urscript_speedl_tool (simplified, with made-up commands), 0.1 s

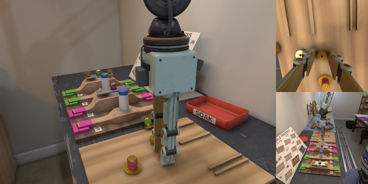R 52 307 396, 0 100 0, 22 0 -98, 41. Camera 329, -1 37 93, 100 3 0

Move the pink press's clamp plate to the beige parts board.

speedl(in_tool([-0.004, -0.009, -0.115, 0.00, 0.00, 0.00]), a=5)
rq_move(196)
